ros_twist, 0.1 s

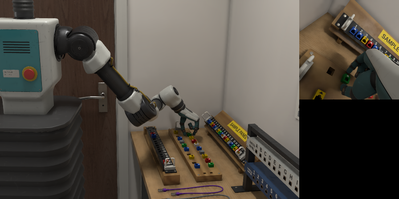R 402 -602 42, 0 0 -100, 17 -99 0, 16, tips 15 25 124, 15 69 125, 6 43 74, -10 40 66, -22 39 60. Base. Camera -1207 -419 677, 96 0 -28, 1 -100 1

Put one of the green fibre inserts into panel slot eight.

twist: {linear: {x: 0.000, y: 0.000, z: 0.000}, angular: {x: 0.00, y: 0.00, z: 0.00}}
gripper: {position: 0.011}
thumb: {thumb_x: 0.000, thumb_y: 0.000, thumb_z: 0.000}
index: {index_x: 0.000, index_y: 0.000, index_z: 0.000}
middle: {middle_x: 0.000, middle_y: 0.000, middle_z: 0.000}
ring: {ring_x: 0.000, ring_y: 0.000, ring_z: 0.000}
little: {little_x: 0.000, little_y: 0.000, little_z: 0.000}
cmd_vel: {linear: {x: 0.000, y: 0.000}, angular: {z: 0.00}}
